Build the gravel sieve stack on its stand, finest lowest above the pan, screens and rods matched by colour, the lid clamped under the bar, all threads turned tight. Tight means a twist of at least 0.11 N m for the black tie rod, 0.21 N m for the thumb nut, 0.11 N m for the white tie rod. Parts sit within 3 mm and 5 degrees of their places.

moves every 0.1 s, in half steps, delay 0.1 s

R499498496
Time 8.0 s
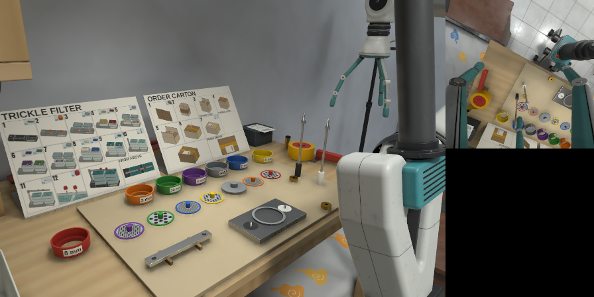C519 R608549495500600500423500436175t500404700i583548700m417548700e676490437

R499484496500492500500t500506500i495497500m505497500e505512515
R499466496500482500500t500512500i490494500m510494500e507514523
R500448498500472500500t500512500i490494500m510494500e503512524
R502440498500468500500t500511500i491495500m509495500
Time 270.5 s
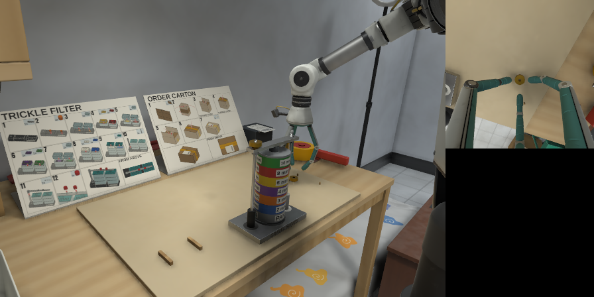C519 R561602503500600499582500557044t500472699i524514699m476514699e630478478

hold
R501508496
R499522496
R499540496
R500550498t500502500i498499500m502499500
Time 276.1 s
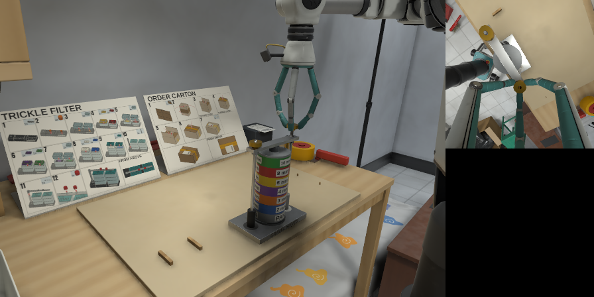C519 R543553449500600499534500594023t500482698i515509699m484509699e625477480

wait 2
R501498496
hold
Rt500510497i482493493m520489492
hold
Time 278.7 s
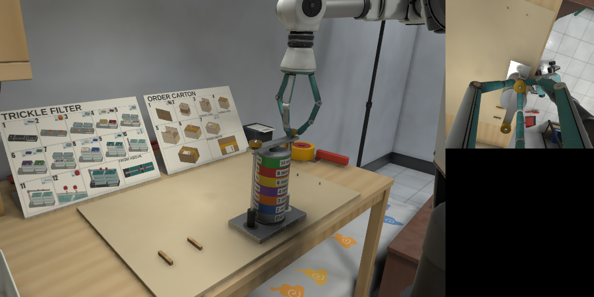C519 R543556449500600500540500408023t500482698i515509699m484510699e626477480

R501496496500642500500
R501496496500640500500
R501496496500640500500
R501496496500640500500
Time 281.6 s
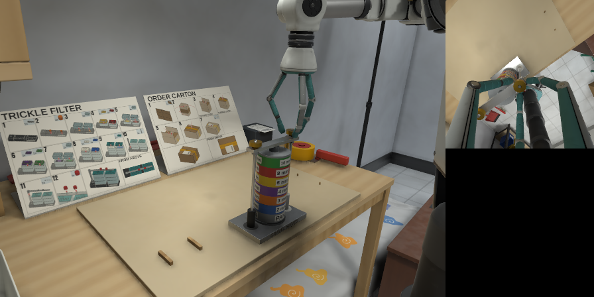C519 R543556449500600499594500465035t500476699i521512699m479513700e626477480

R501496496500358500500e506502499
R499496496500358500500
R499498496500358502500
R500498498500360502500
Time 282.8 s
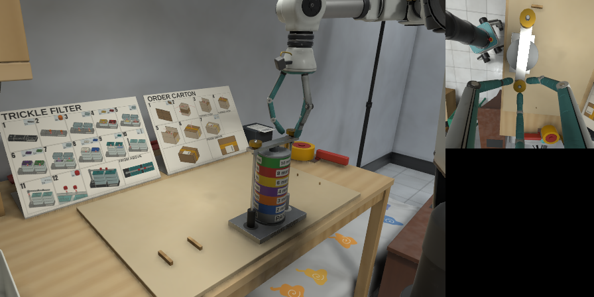C519 R543556449500600500460500592035t500476699i521512699m479513700e626477480

R500498498500358500500t500503500i498499500m502498500
R500498498500358500500t500505500i496498500m504497500
R502498498500366500500t500505500m504497500
R501498496500406500500t500503499i497499499m503498499
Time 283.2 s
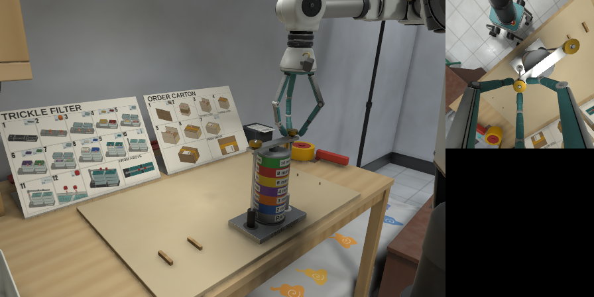C519 R543556449500600500407500537031t500479700i519511699m481511699e625477480

R501496496500456500500t500510497i488493496m512493496
R501496496500526500500t500512496i485491495m516492494e510506498
R501496496500580500500t500510497i487491496m515494495
R499496496500618500500i488492496
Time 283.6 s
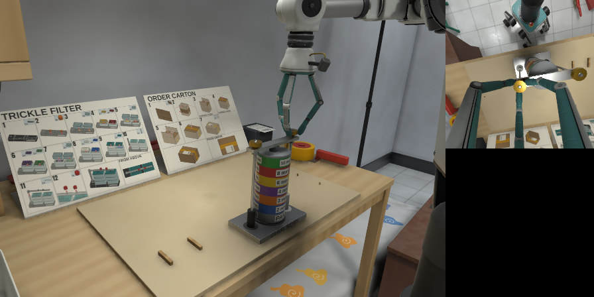C519 R543556449500600500400500503024t500482699i516510699m483508699e625477480

R501496496500634500500t500509497i488493495m512494495
R499496496500640500500t500508497i487494495m511494496
R499496496502640500500
R499496496502640500500t500509497i486494495m512493495
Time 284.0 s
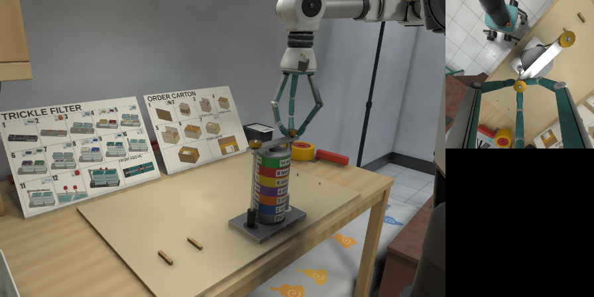C519 R543556449500600500424501565024t500482699i516509699m485509699e626477480

R499496496502640500500t500511496i484492494m515492494
R499496496500642500500t500513496i483491494m516492494
R499496496500642502500t500514496i481490493m518491493
R500496498500642502500t500516495i478488491m522489491e513500495
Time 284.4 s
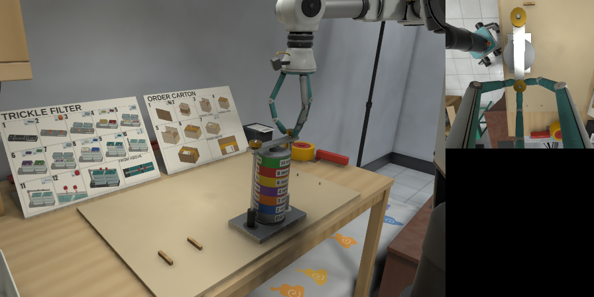C519 R543556449501600500491500600023t500482698i516509698m484508699e625477480

R500496498500642500500t500518494i476487490m524488490
R500496498500642500500t500517494
R500496498500642500500i477487490m523489490
R502496498502642500500t500516495m522489491
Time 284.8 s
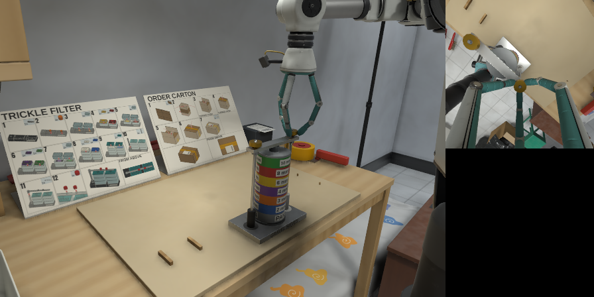C519 R543556449500600499564500577023t500483698i516509698m484508698e626477480

R502496498502640500500
R502496498500640500500
R502496498500640500500t500512496i481490492m519491493
R502496498500642500500t500509498i484492495m515493495e514500497
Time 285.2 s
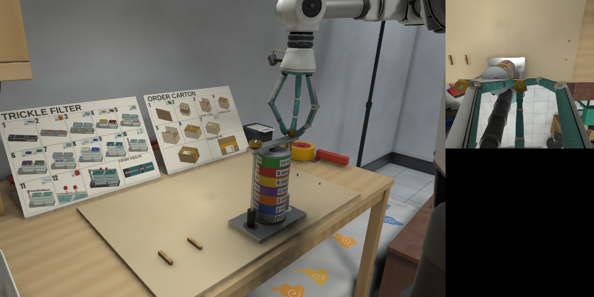C519 R543556449500600500599500510023t500483698i516509698m485509698e626477480

R502496498500642500500
R502496498500642500500i484492494
R502496498500642500500i484492494m514493495
R502496498500642500500t500508497i485492494m513494495
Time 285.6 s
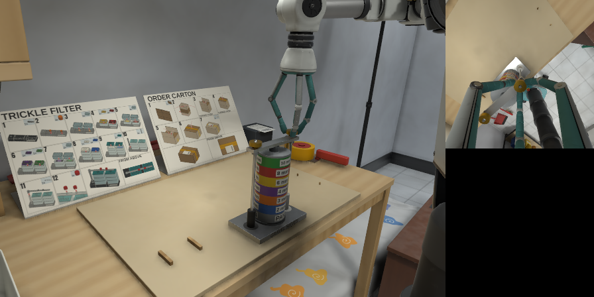C519 R543556449500600500578500437023t500483699i516509699m485509699e626477480

R501496496500642500500i486493495m512494496
R501496496500640500500t500507498i487494495
R501496496500640500500i486493495
R501496496500640500500t500508497i485493494m513494495e508504498
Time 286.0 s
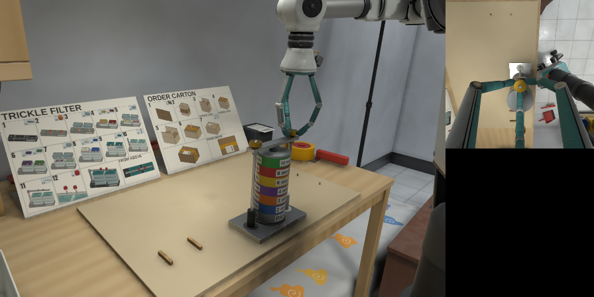C519 R543556449499600500511500401024t500482698i516509699m485509699e626477480

R501496496500642500500
R501496496500642500500
R501496496500634500500t500510497i483492494m515493495
R501496496500598500500t500513496i480491492m517491493
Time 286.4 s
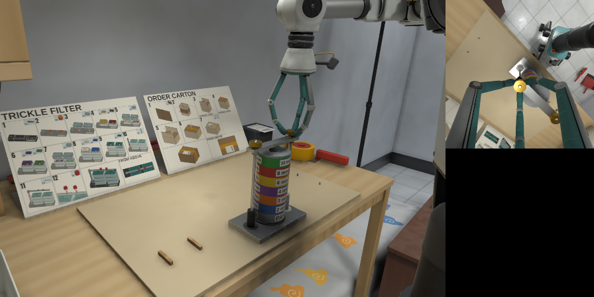C519 R543556449500600500438500422024t500482698i517509698m485509698e626477480

R501496496500556500500i479491492m518490493
Rm518491493
hold
hold
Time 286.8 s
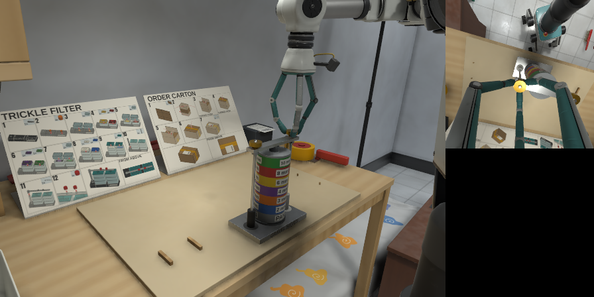C519 R543556449500600500411500454023t500482698i516509698m485508698e626477480

hold
R501496496500498500500t500506499i490495497m509496497
R501496496500488500500t500499500i500500501m500500501
R501496496500452500500i501501500m499500500
R501496496500412500500t500499500i501501500m499501500
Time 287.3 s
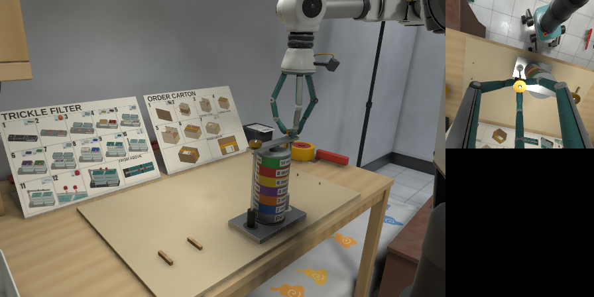C519 R543556449500600500411500454025t500481699i517509699m484509699e626477480

R501498496500380500500t500498499i502501499m499502499
R501498496500366500500t500499500
R502498498500362500500t500499500
R502498498500360500500e512502497
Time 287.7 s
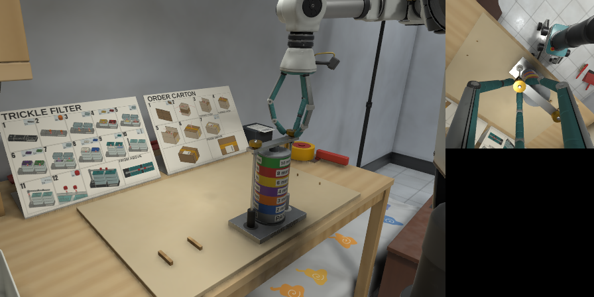C519 R543556449500600500449500414029t500479698i519511698m482510698e626477480

R502498498500360500500m499501500
R502496498500358500500
R501496496500358500500t500498501i501500501m498501501
R501498496500358502500i502501501
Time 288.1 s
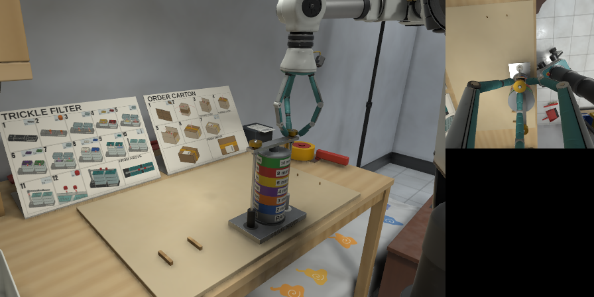C519 R543556449500600500523500403031t500479698i519511698m481511698e626477480

R501498496500360502500t500498501m498501501
R502498498500360502500
R502498498500360500500t500499500
R500498498500358500500
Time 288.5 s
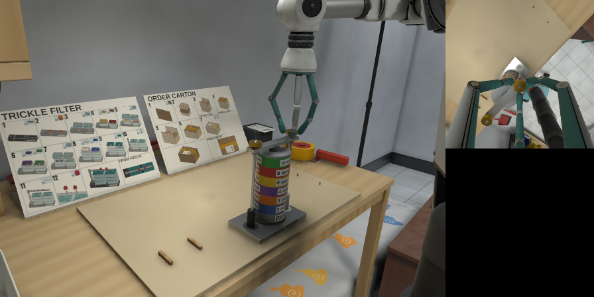C519 R543556449500600499585500447035t500477699i521512699m479512699e626477480

R499498496500358500500e506500499
R501496496500358500500
R501496496500360502500
R502496498500360502500
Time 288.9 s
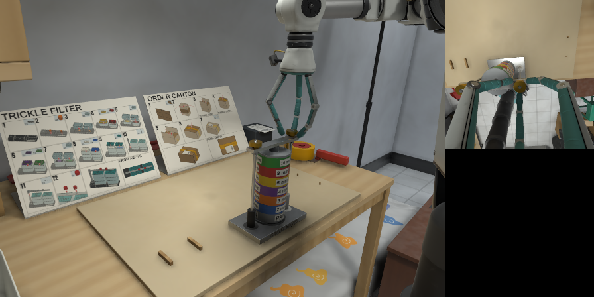C519 R543556449500600499597500523035t500476699i521512699m479512700e626477480

R502498498500360500500
R502498498500358500500e508504498
R501498496500358500500
R499498496500358500500
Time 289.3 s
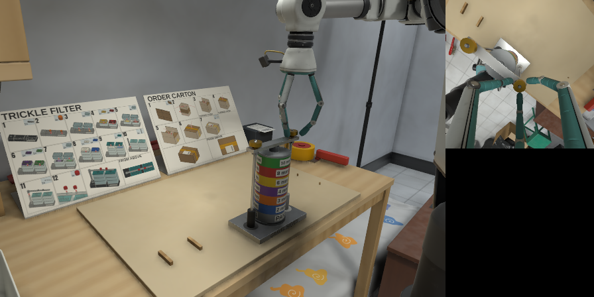C519 R543556449500600500553500584035t500476699i521512699m479512700e626477480

R501498496500360500500
R501498496500360500500
R501498496500360500500
R501498496500358500500
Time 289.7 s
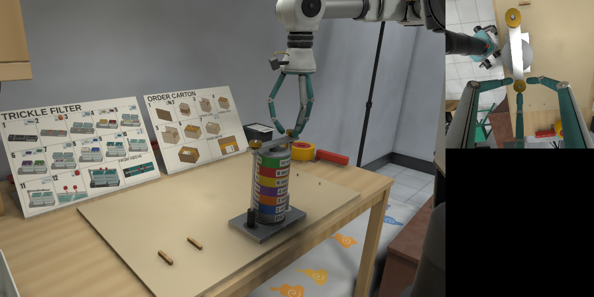C519 R543556449501600500479500598035t500476699i521512699m479512700e625477480

R502498498500358500500
R502496498500358500500t500502500i498499500m502499500
R502496498500360500500t500505500i497498500m504498500
R501496496500366500500i497498500e512500497
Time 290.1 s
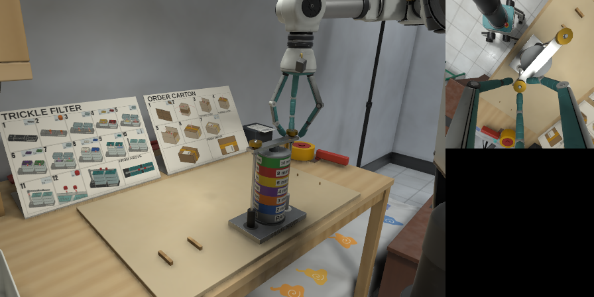C519 R543556449500600500416500554035t500476699i520512699m479512700e625477480

R501498496500404500500t500499500i501500500m501500500
R499498496500454500500t500507498i490495498m510494497
R500498498500526500500t500517494i479488492m521488491
R502498498500582500500t500525491i469482486m531482486
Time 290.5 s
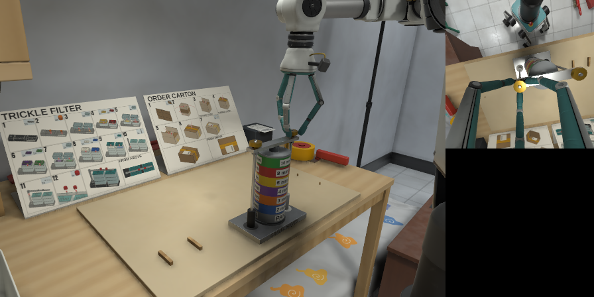C519 R543556449500600500400500499027t500480699i518510699m483510699e625477480

R502498498500618500500i471484487m529483487
R501498496500634500500t500520493i473485489m524483489
R501496496500640500500t500519494i475487490m522483490
R501496496500640500500t500518494i476487490m520483491
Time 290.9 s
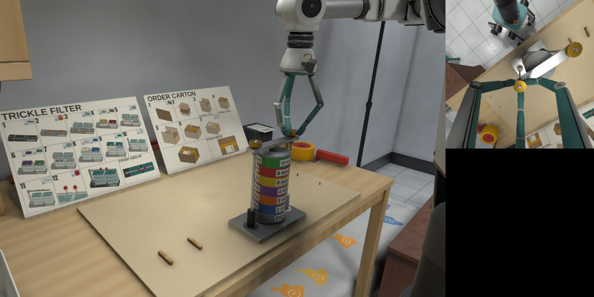C519 R543556449500600500413500549022t500483698i516509699m487510698e625477480

R501496496500642500500t500517494i477488491m520484491e507502496
R501498496500642500500i478488491m519484491
R501498496500642500500t500516495
R501498496500640500500
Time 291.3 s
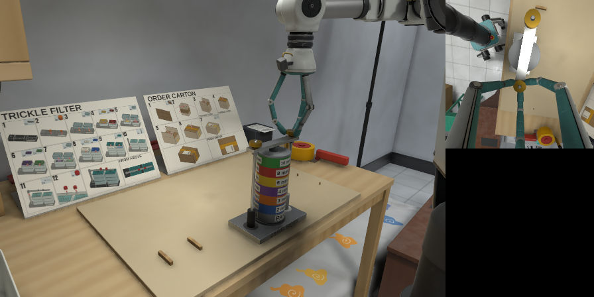C519 R543556449500600500472500596023t500482698i516509699m486510699e626477480

R501496496500640500500t500514496i482490493m516487493
R499496496500640500500t500511497i485492495m512489495
R499496496502642500500
R499498496502642500500t500511497m512488495
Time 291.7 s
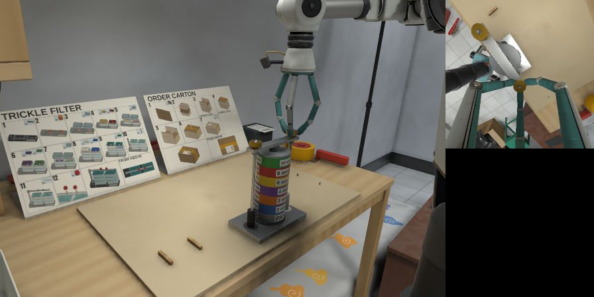C519 R543556449500600499547501588023t500482698i516509699m486510699e626477480

R501498496500642500500i486492495e509502496
R501498496500642500500
R501498496500642500500
R499498496500640500500
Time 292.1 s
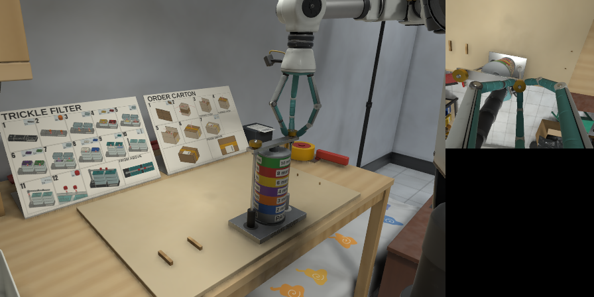C519 R543556449500600500596500529023t500482698i516509699m485509699e626477480

R499498496500640500500t500510497i487492495m511489495
R500498498500640500500
R500498498500642500500t500512496i485491494m513488494
R500498498500642500500t500513496i483491494m515487494
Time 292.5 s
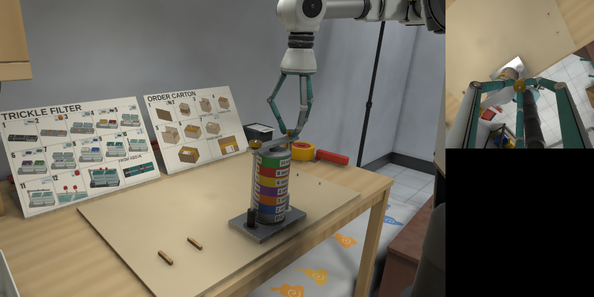C519 R543556449500600499589500454023t500482698i516509699m485509699e626477480

R500498498500642500500
R502498498500642500500t500515495i481489492m518486492e507502496
R501498496500642500500i480488492m519485492
R499498496500642500500t500510497i487492495m512489495
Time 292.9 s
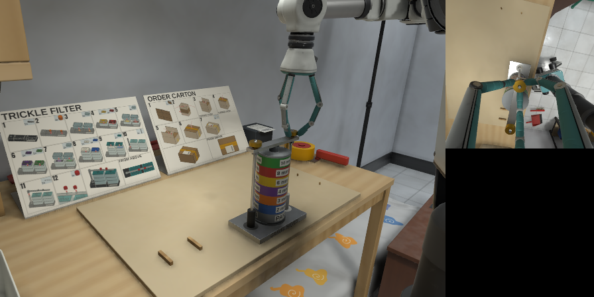C519 R543556449499600500530500405023t500482698i516509699m485509699e626477480

R502498498500640500500
R502498498500640498500
R502498498500640498500t500511497i486492495
R502498498500634498500
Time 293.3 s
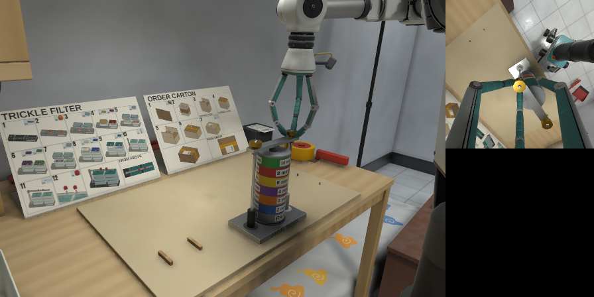C519 R543556449499600500455500411023t500482698i516509699m485509699e626477480

R502498498500598500500
R502496498500556500500
Ri485491494m513488494
hold
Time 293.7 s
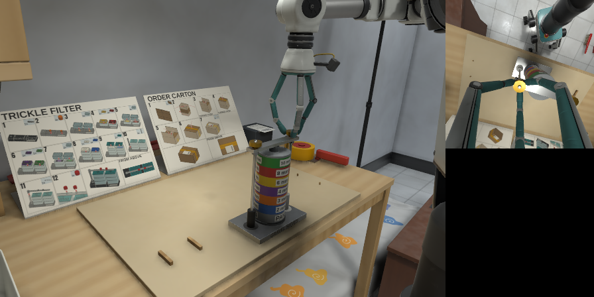C519 R543557449500600500412500452023t500482698i516509699m485509699e626477480

hold
Rt500512496i484490494m514487494
Rt500506498i492495497m507493497
R502498498502498500500t500500501i500500501m500500501
R502498498502474500500t500499500i501501500m499501500
R501498496500432500500t500498500i501501500m499501500
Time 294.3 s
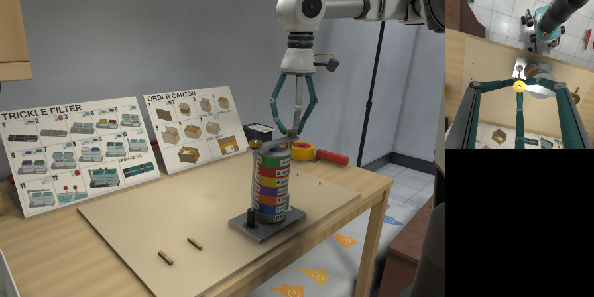C519 R543556449500600500411500454025t500481699i517510699m485510699e626477480

R501498496500394500500t500498499i501501499m498501499e510504498
R501498496500370500500t500498500i502500500
R502498498500362500500
R501498496500360500500m498501500
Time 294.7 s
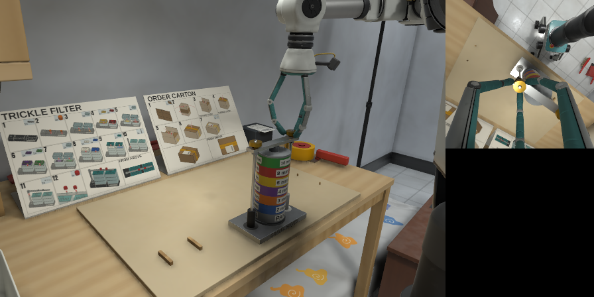C519 R543556449500600500441500419030t500479698i518511699m482511699e626477480

R502498498500360500500t500499500
R501496496500360500500t500498500i501501500m498501500
R502496498500360500500t500498501m498500501
R501498496500358500500
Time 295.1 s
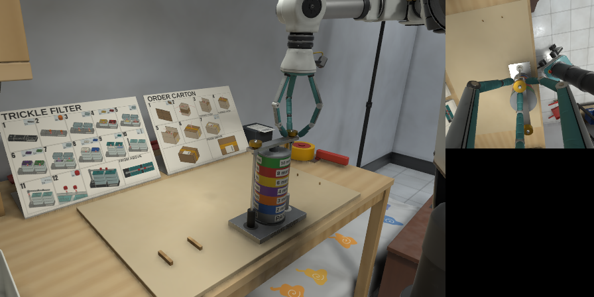C519 R543557449500600500514500401033t500477699i520511699m481512699e626477480

R501498496500358500500i501501500
R501498496500358502500e511502495
R502498498500360502500
R502498498500360500500
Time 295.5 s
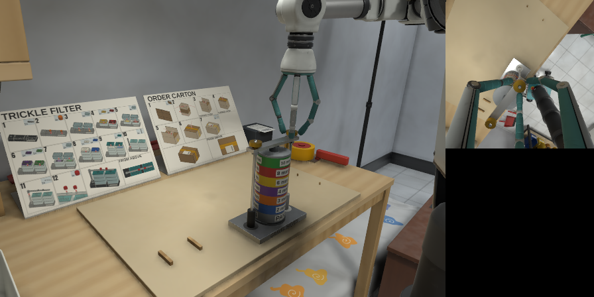C519 R543557449500600500580500440036t500476700i521512699m479512700e626477480

R502496498500360500500
R499496496500358500500
R499498496500358500500
R501498496500360500500
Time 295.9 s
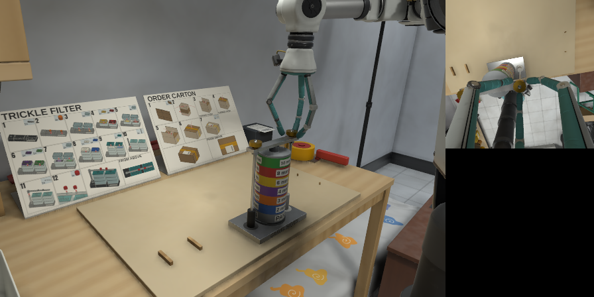C519 R543556449500600500599500513036t500476700i521512699m479512700e626477480

R502498498500360500500
R502498498500360500500
R502498498500358500500
R501498496500358500500e508502498
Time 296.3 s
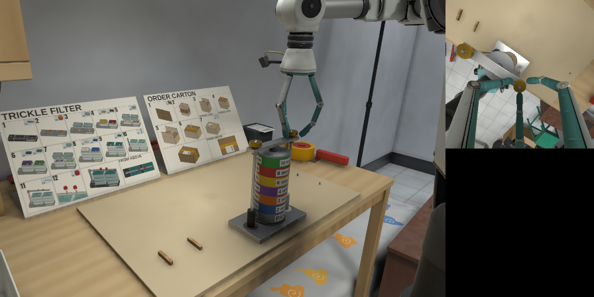C519 R543556449500600500562500579036t500476700i521512699m479512700e625477480

R501496496500358500500
R499496496500360500500
R501498496500360500500
R501498496500360500500
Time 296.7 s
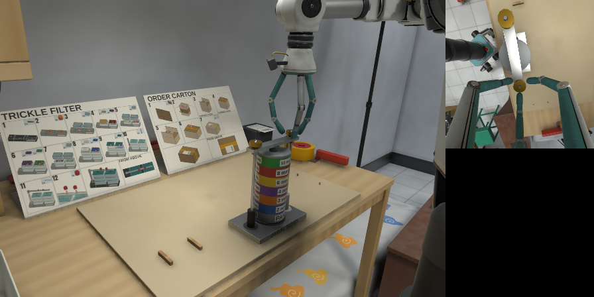C519 R543556449500600500488500599036t500476700i521512699m479512700e625477480

R501498496500358500500
R502498498500358500500
R502498498500360500500t500505500i497498500m505498500
R502498498500360500500e507502496
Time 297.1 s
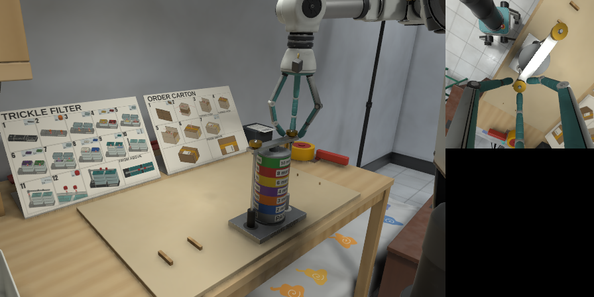C519 R543556449500600500422500562036t500476700i521512699m479512700e625477480

R502496498500384500500t500505500i497498501m505497500
R501496496500426500500t500503500i497498501
R499498496500490500500t500506498i494497498m507496497
R499498496500554500500t500514495i484491493m518491493
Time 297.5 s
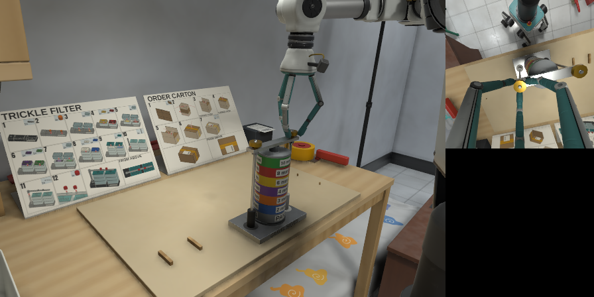C519 R543556449500600500400500501027t500480700i518510700m483509700e626477480

R499498496500602500500t500517494i481489492m522489491
R499496496500628500500t500512496i487494495m515491494
R499496496500636500500i485495495m515490494
R499496496500638500500t500513495i483494494m517488493
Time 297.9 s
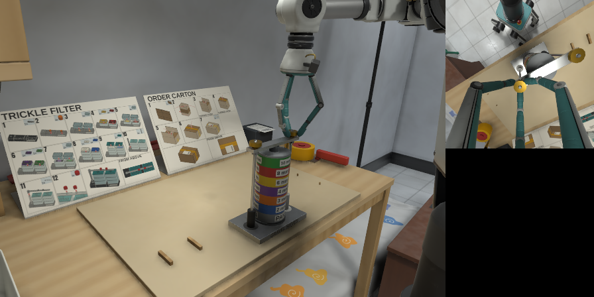C519 R543557449500600500408500540023t500483699i517508699m485510699e625477480

R500496498500640500500t500511497i486496496m514490495
R500496498500640500500i486496495e507502496
R500496498500640500500t500514496i483494494m518488493
R502496498500640500500t500513496i484495495m516489494
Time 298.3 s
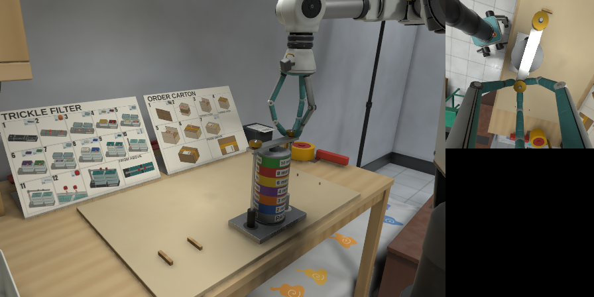C519 R543557449500600500462500592023t500482699i516508699m485509699e625477480

R502496498502640500500t500512496i485496495
R502496498502640500500t500514496i483495495m518488493
R502496498502640500500t500515495i481494494m520487492
R502496498500640500500t500513496i483495495m517488493
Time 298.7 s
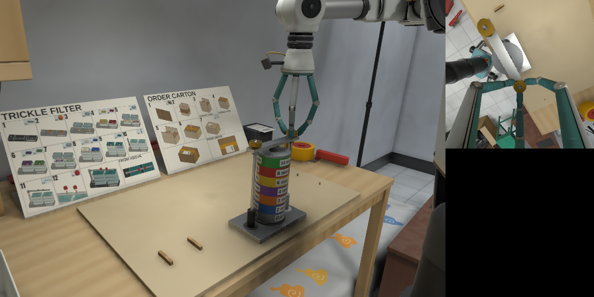C519 R543557449500600500537500593023t500482699i516509699m485509699e625477480

R502496498500640500500t500511496i486496495m515490494
R502496498500640500500t500511497i487497496
R502496498500640500500e512504497
R502496498500640500500i486496495
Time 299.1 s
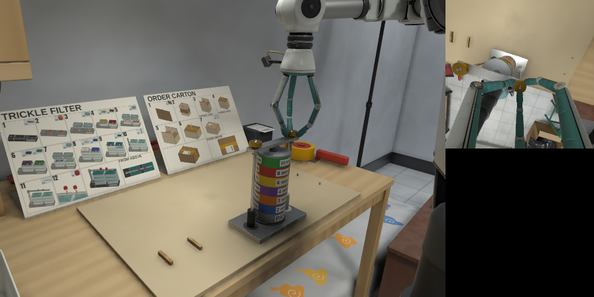C519 R543557449500600499591500540023t500482699i516509699m484509699e626477480

R503496497500640500500
R503496495502640500500
R503496495502640500500
R501496496502640500500i487497496m515490494
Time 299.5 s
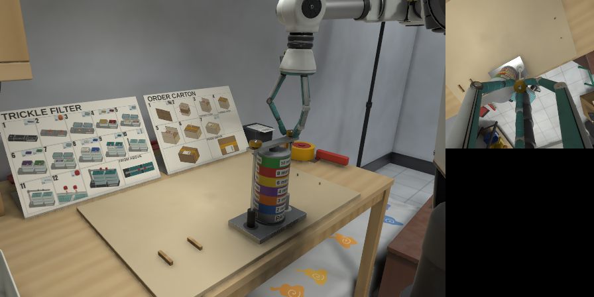C519 R543557449500600499594500465023t500482699i516509699m484509699e626477480

R501496496500640500500
R501496496500640500500
R501496496500640500500
R501496496500640500500i484498495m514487494
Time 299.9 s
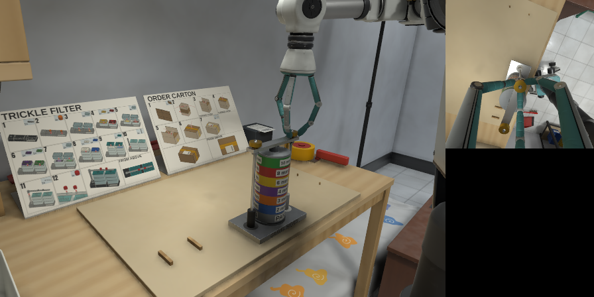C519 R543557449500600500543500410023t500483699i517509699m485510699e626477480

R501496496500616500500t500512496i481499494m514484493
R501496496500576500500t500513496i478501494m515481493
Ri477503494m514480492
Ri477504494m512479493
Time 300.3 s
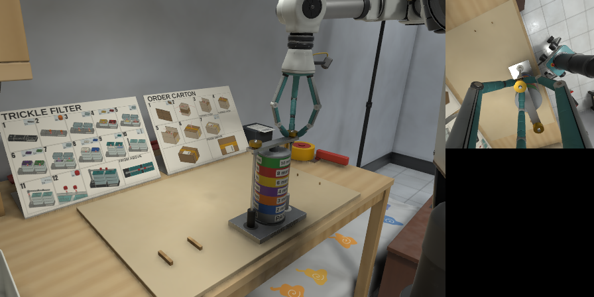C519 R543557449500600500479500402023t500483699i519505699m488513699e626477480

Rt500512496i477504494m511478493
Ri483495495m509479493
Rt500510497i488496496m507484495
Rt500504499i496498499m502495499
R502496498500500500500t500500499i501500500m500501500
Rt500499500i501501500m499501500
R501494496500498500500t500499500i501501500m498500500
